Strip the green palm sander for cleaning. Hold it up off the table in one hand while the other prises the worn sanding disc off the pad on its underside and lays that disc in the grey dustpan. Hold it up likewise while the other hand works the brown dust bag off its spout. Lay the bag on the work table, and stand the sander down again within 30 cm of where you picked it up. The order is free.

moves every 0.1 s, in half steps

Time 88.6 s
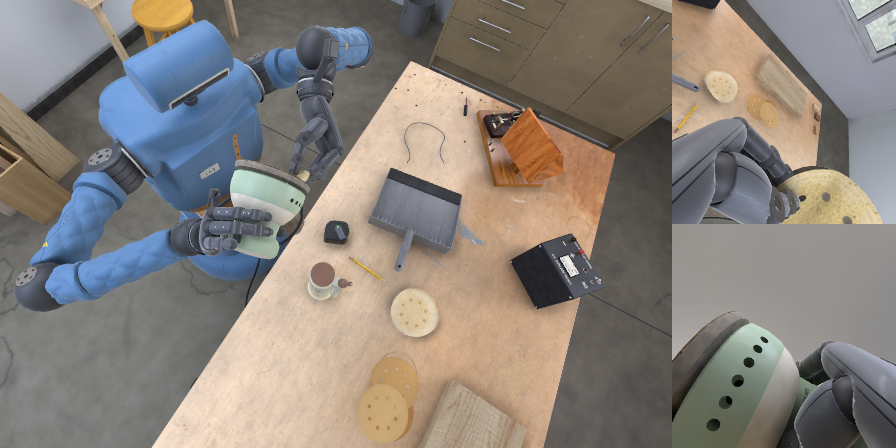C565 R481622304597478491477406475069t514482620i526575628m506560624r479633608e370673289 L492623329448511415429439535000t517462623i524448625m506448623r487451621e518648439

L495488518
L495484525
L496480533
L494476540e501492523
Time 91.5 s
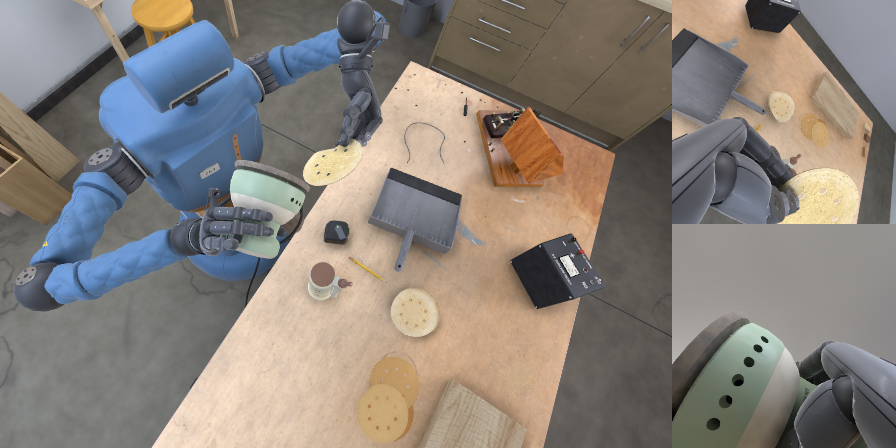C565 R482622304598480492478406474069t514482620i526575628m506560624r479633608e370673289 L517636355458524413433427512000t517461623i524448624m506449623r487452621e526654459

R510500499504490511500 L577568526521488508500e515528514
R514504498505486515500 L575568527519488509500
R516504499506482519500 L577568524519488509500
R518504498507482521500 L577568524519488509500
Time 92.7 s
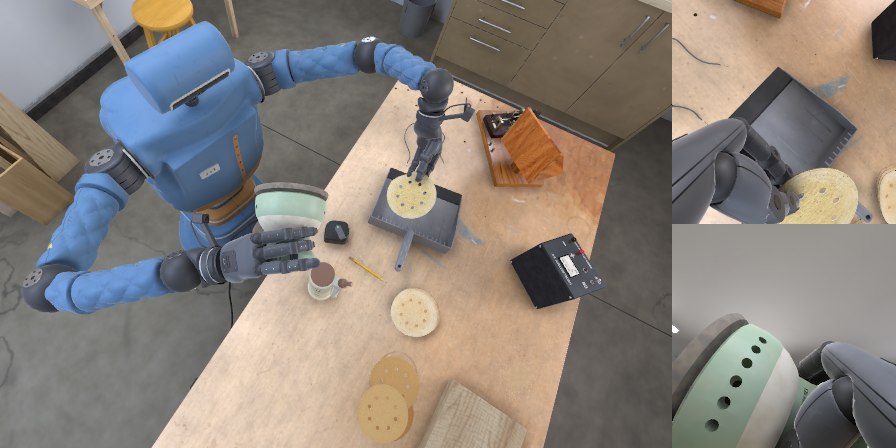C565 R496632302593521531529408474069t514482620i526575628m506560624r479633608e373674288 L568686369472556422453421461000t517461623i524448624m506449623r487452621e532670460

R520504498505482522500e522498504 L559582519521488506500e504516467
R518500498505484522500 L554580519519488507500e503516461
R518504498505482523500 L545578517517490507500
R520504498505482522500e561530502 L536570514512492505500e501514470
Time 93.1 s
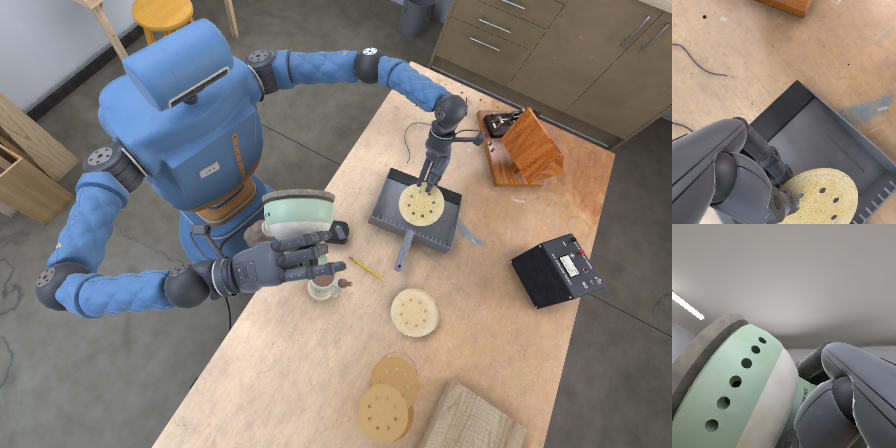C565 R500635302583533544546414478069t514482620i526575628m506560624r479633608e379673289 L580704373475564428461425447000t517461623i524448624m506449623r487452621e533674454

R520508498505482522500e568538502 L520560510507494502500e505524482
R519506494505486522500 L509546508
R508492500503488516500 L502538508
R499490504503492510500 L499532509500500500500
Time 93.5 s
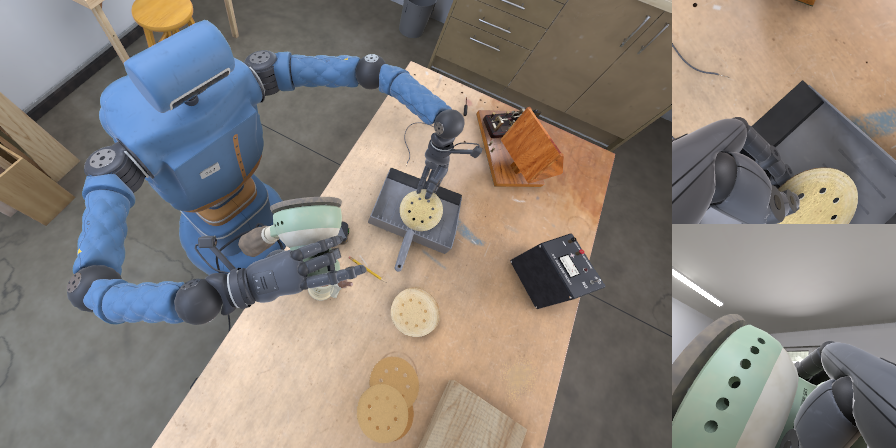C565 R505638301574543552558420483069t514482620i526575628m506560624r479633608e390677290 L582715374476566429462426445000t517461623i524448624m506449623r487452621e534679454

R497490503502496506500 L498524507
L497516503
hold
L497498503
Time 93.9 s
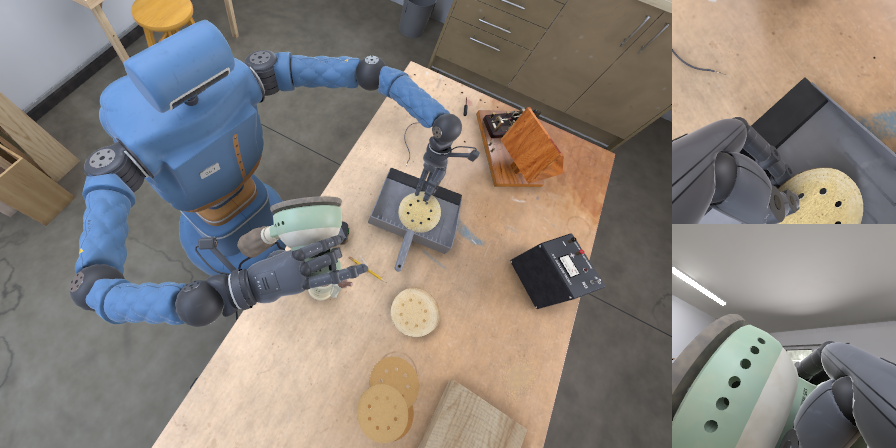C565 R505638301573543553559421484069t514482620i526575628m506560624r479633608e391677290 L582718374476566429462426444000t517461623i524448624m506449623r487452621e535681455

hold
hold
hold
hold
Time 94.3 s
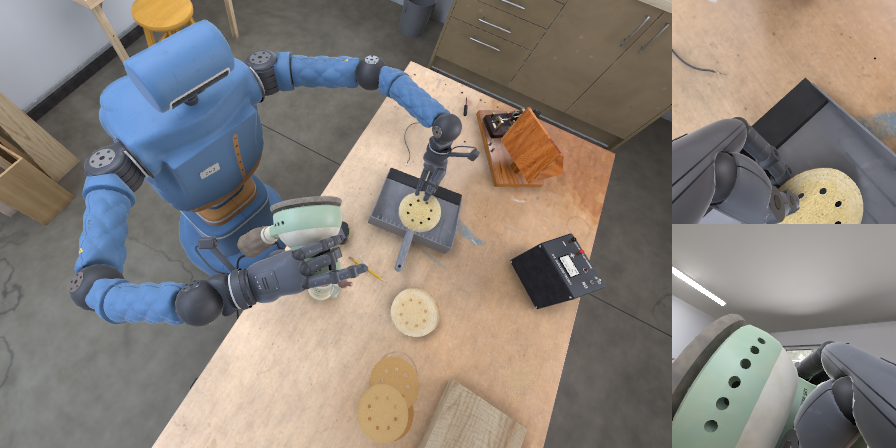C565 R505638301573543553559421484069t514482620i526575628m506560624r479633608e391677290 L583718374476566429462426444000t517461623i524448624m506449623r487452621e535681455

R496492499 L496496499
R496492499502500506500 L494496500
hold
hold
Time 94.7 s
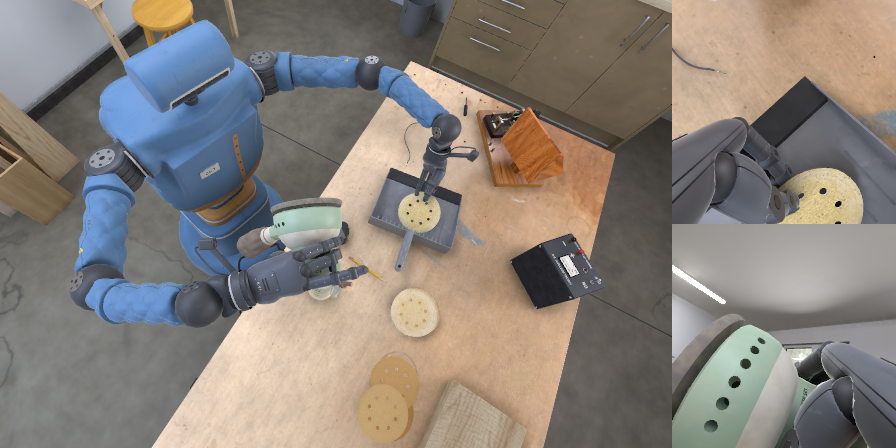C565 R505638301572544553559421484069t514482620i526575628m506560624r479633608e391677290 L582718374476566429462426444000t517461623i524448624m506449623r487452621e535681455

hold
hold
hold
hold
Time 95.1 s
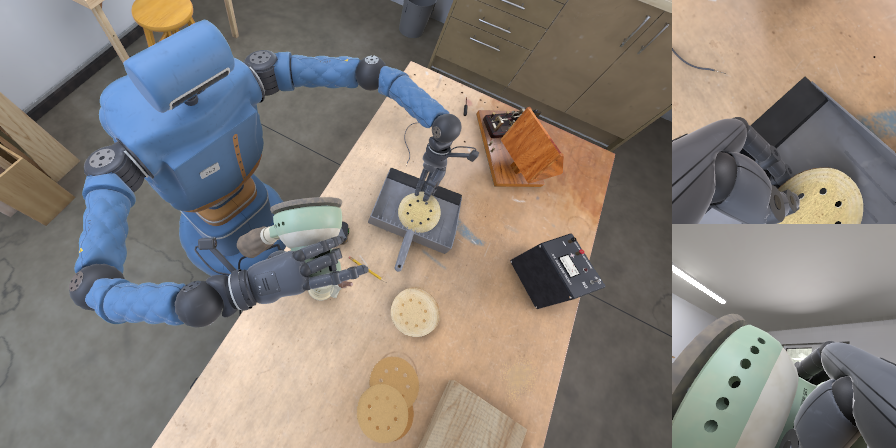C565 R505638301572544553559421484069t514482620i526575628m506560624r479633608e391677290 L582718374476566429462426444000t517461623i524448624m506449623r487452621e535681455

hold
R494492502
hold
hold
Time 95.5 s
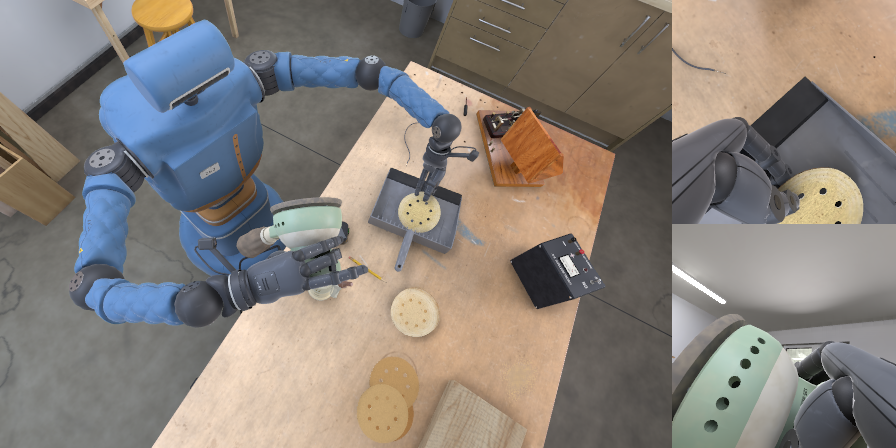C565 R505638301572544553559421484069t514482620i526575628m506560624r479633608e391677290 L582718374476566429462426444000t517461623i524448624m506449623r487452621e535681455

hold
hold
L497494503t503486495
L497492503t501494498i500504499m500501500r500501500
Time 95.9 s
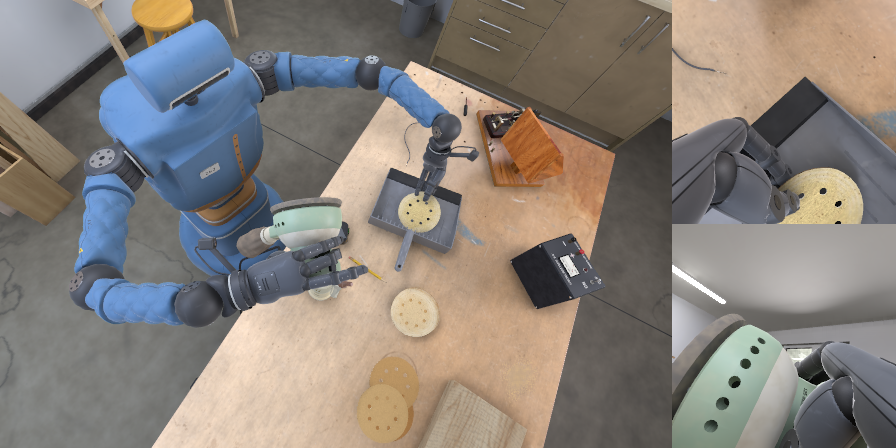C565 R505638301572544553559421484069t514482620i526575628m506560624r479633608e391677290 L582718374476566429462426444000t517462623i524448624m506449623r487452621e535681455

L497488503t500501500i500499500m500499500r500499500
R494490502 L497486505
L500482508t500501500i500498500m500498500r500498500
L502478512t500502500i500498500m500497500r500497500
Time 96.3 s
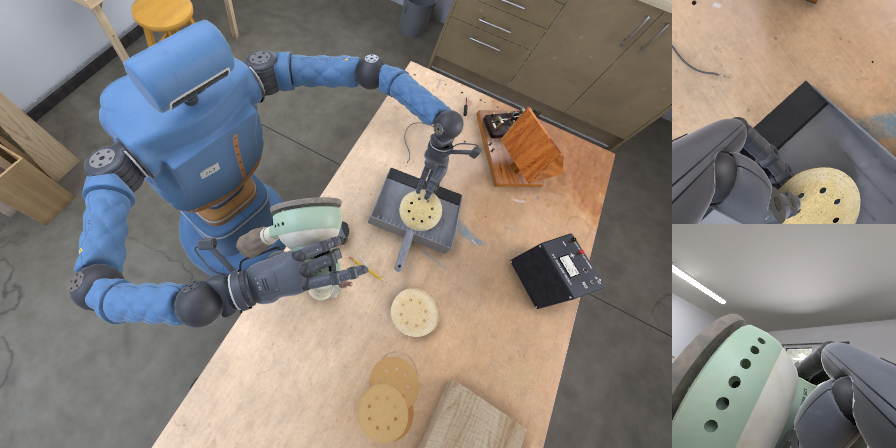C565 R505638301572544553559421484069t514482620i526575628m506560624r479633608e391677290 L583715375476566429462426444001t517464624i524446625m506447623r487450621e534680455

L503470516t500504500i500496500m500496500r500496500
L506462519t500508500i501490500m500491501r499488500
L507450521t500505500m500491501
L505442522t500503500m500493501r499492499
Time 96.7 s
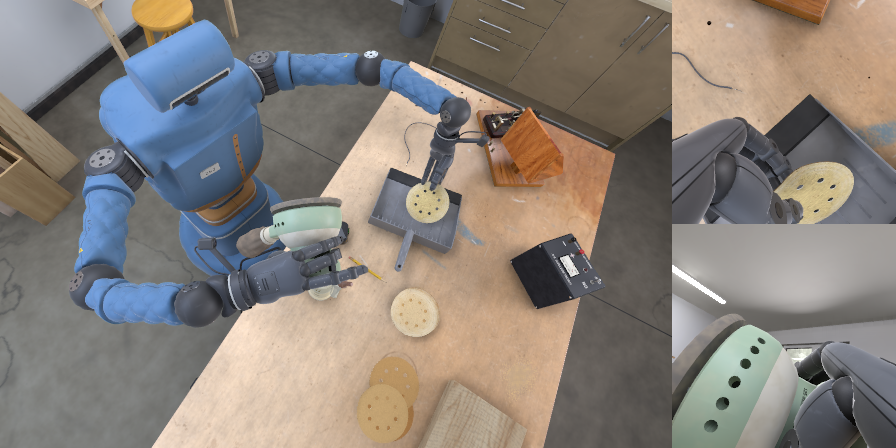C565 R505638301572544553559421484069t514482620i526575628m506560624r479633608e391677290 L585707379476566429462426444016t517470624i525437625m506438624r486439621e534677455

L503448518r500495500
L502464512
L498480507
hold
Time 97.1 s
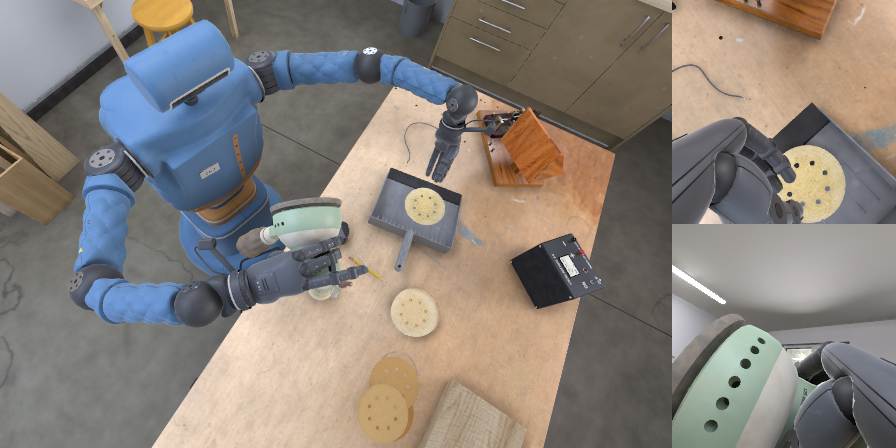C565 R505638301573544553559421484069t514482620i526575628m506560624r479633608e391677290 L586701381476566429462426444018t517470623i525436625m506436624r486436621e533674454

hold
hold
R500488500505502503500 L489484499497502499500t500506500i501495500m500494500r500495500
R506484498508504504500 L479466494494504500500t500511500i501489500m500489500r499490500
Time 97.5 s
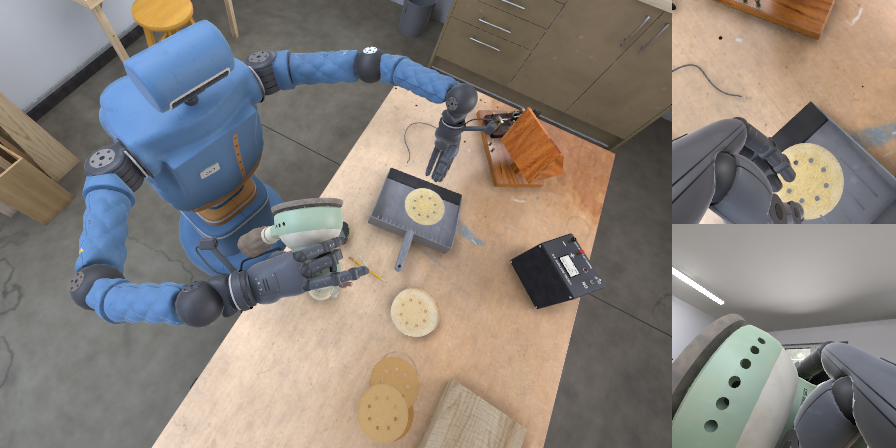C565 R506638301573543553559421482069t514482620i526575628m506560624r479633608e391677290 L585699380475565428462425446024t517473624i525433625m506433624r486433621e533673454

R516480497513506507500 L466444486487508500500t500516500i501485500m500485500r499489500
R524476497517510507500 L456426480483510499500t500517500i502483500m500483501r499485500e495476504
R530474495521512506500 L444418476479512498500t500518500i502483500m500482500r499485501
R531472492521512506500 L437416472479512498500t500517500i502484500m500483500r498483500
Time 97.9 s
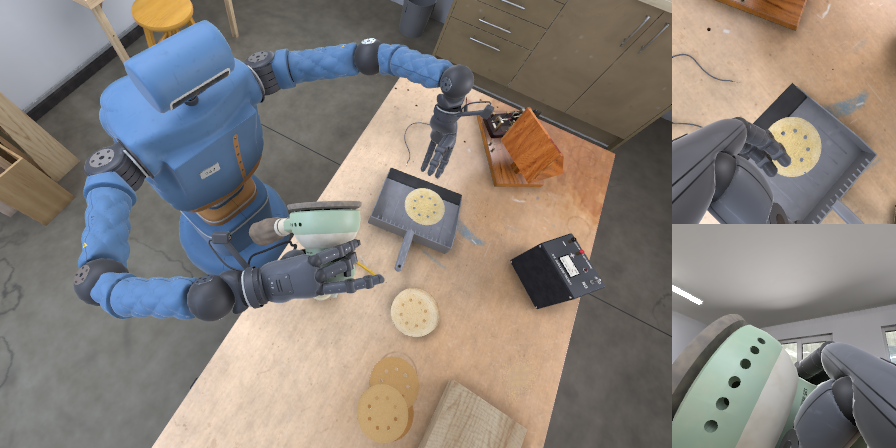C565 R512634299576539553559426469069t514482620i526575628m506560624r479633608e395673292 L575683375470555422457419459067t517494624i527411625m506411625r484414622e532669457

R531472490521512508500 L431422467479512500500r499487499
R531472492523512507500 L425426461477514501500m500495500r499492499
R531472492523512507500 L420430460477514499500
R532472494523512507500 L418430461477514499500e494484495
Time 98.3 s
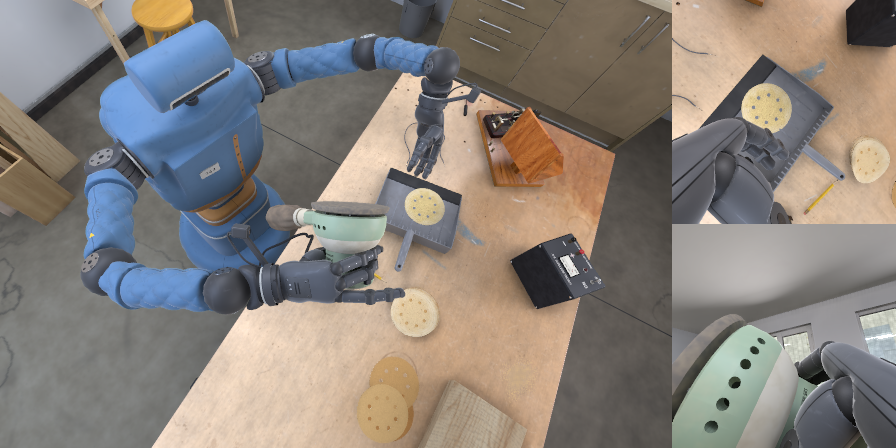C565 R520630297579533552559434453069t514482620i526575628m506560624r479633608e400667296 L558667366462542418454414477083t517503624i528404625m506404625r483404621e531666458

R532470494523512507500 L418430461477514499500
R532470494521512506500 L420432460479514498500
R529472493521512506500 L420434460479512500500
R527476494519510507500 L420432460477512501500
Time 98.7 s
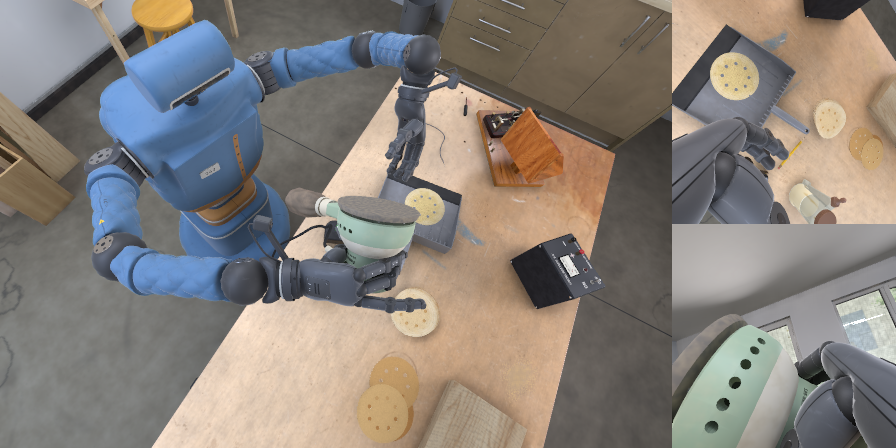C565 R529626295582529550557444440069t514482620i526575628m506560624r479633608e407661302 L541652356454529416452412496083t517503624i528404625m506404625r483404621e530663457

R518478497516508505500 L420430460477514499500
R506482500512506505500 L420432458477514499500
R498486501 L419440454477514499500e490484468
Re509498508 L418450452479512498500
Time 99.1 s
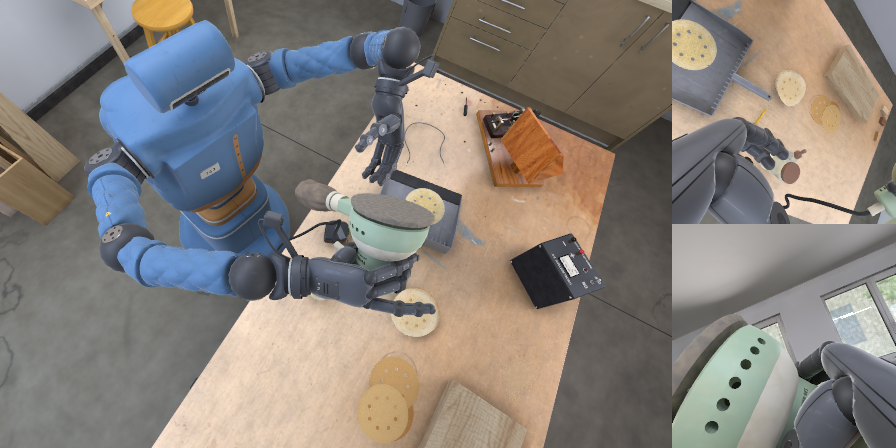C565 R532624294583527549555448435069t514482620i526575628m506560624r479633608e411658306 L524639346446515417452414516083t517503624i528404625m506404625r483404621e528659451

L421468449479512498500
L427484449481512500500
L445496459485508500500
L462500474489504499500
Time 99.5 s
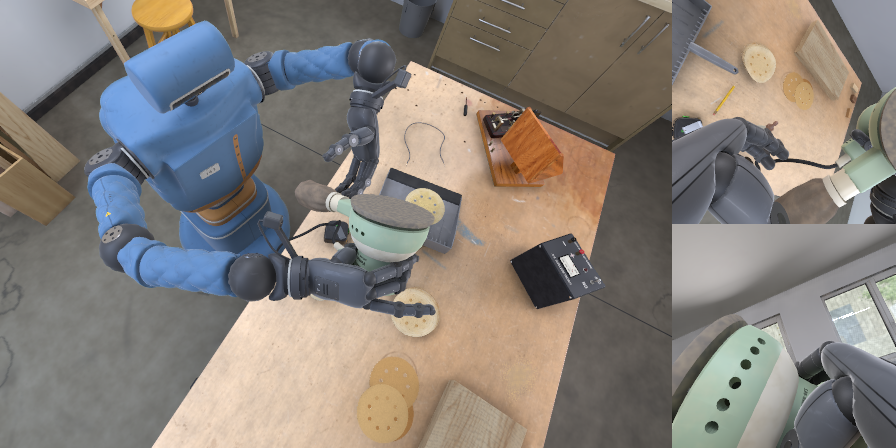C565 R531624294583527549555448435069t514482620i526575628m506560624r479633608e411658306 L510636336440505420453417530083t517503624i528404625m506404625r483404621e527659445

L481500491
L492498500
hold
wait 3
R494492506 L499498504
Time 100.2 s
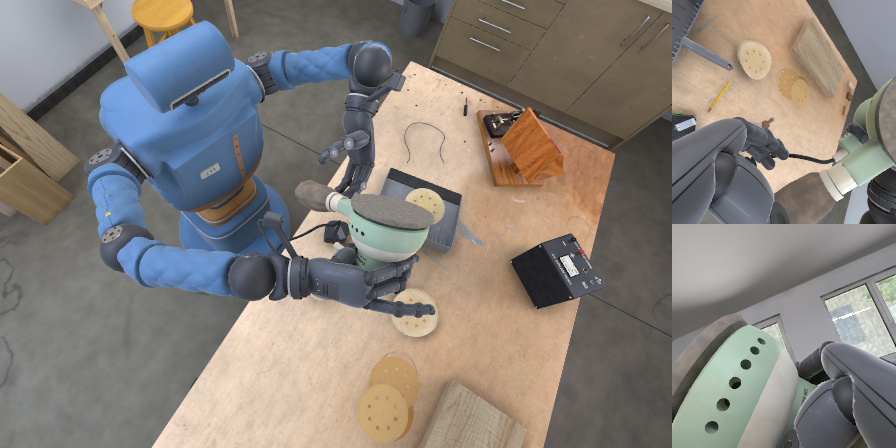C565 R531624294583527549555448435069t514482620i526575628m506560624r479633608e411658306 L509636335440504420453417531083t517503624i528404625m506404625r483404621e527660444

hold
hold
hold
L490498495
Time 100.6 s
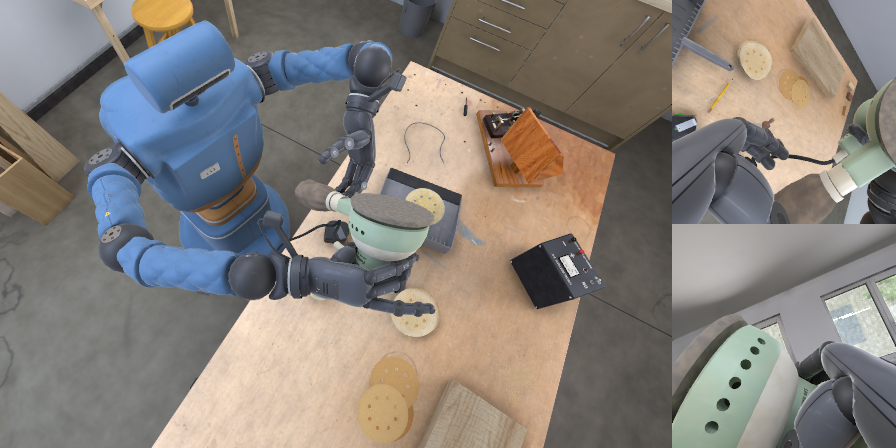C565 R531624294583527549555448435069t514482620i526575628m506560624r479633608e410658306 L509636335440504420453417531083t517503624i528404625m506404625r483404621e527660444

L481498485
L469500468497500499500
L458500454497498499500
L454502447e479488454
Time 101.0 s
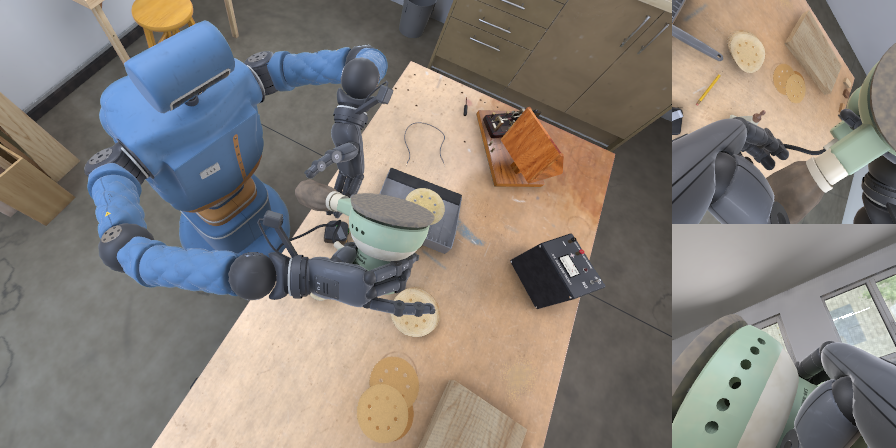C565 R531624294583527549555448435069t514482620i526575628m506560624r479633608e410658306 L503637327440503420453418532083t517503624i528404625m506404625r483404621e525659439

L454500447e476488451
R493492504 L461498456e478492457
L468498464
L478496477
